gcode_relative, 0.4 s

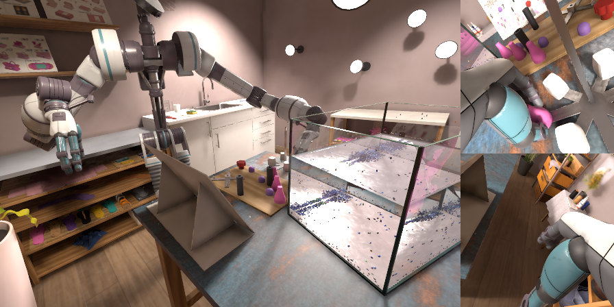R 447 -363 249, 0 0 -100, 100 0 0, 119, tips 21 -14 152, 30 130 154, 6 130 155. L 558 544 35, 1 0 -100, -35 94 0, 30, tips 21 -31 153, 30 -82 154, 5 -81 154. Camera 1262 -198 470, -84 42 -34, 47 88 -7

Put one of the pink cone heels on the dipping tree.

T1 G91 G1 X0.4 Y0.6 Z0.0
T2 G91 G1 X-0.6 Y0.9 Z3.7 A0.0 B0.0 C0.0 S14.6
T2 M100 (thumb) -0.8 4.7 2.2
T2 M100 (index) 0.1 -3.2 0.7
T2 M100 (middle) 0.6 -1.1 0.3
